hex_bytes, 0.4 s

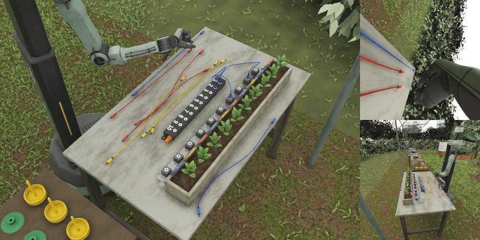R 71 1370 1678, 82 52 24, -27 -1 96, 7, tips 19 37 148, 21 75 150, 7 53 89, -13 49 80. Base. Camera 2270, 0 77 63, 100 0 0

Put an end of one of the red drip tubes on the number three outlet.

9029DB8A23267D152CEF4800800800800800800800800800800800800800800800
